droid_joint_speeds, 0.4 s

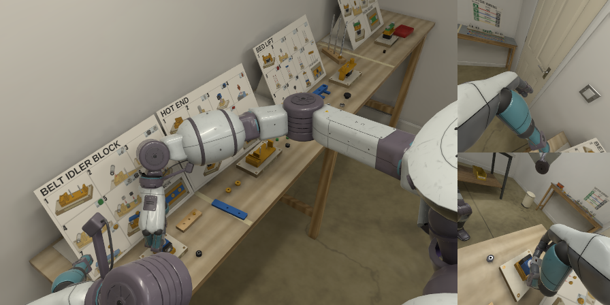R joints 106 31 -83 79 112 -72 -66, 760 -30 71, 0 -2 -100, -30 95 -2, 4, tips 24 39 132, 27 72 135, 9 54 86. L joints 77 50 -11 129 41 -110 116, 698 343 425, 66 -44 -61, -42 -89 19, 119, tips 21 14 152, 30 -130 154, 6 -130 154. Torso joints 423. Base. Camera 294 543 1017, 31 -69 -65, -91 -41 0

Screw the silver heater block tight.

[0.18, 0.27, -0.33, 0.54, -0.74, 0.82, 1.82, 1.00, 0.000, 0.000, 0.000, 0.000, 0.000, 0.000, 0.000, 0.000, -0.010, 0.00, 0.00, 0.00, 0.00, 0.00, 0.00, 0.00, 0.00, 0.000, 0.000, 0.000, 0.000, 0.000, 0.000, 0.000, 0.000, 0.000, 0.000, 0.000, 0.000, 0.000]
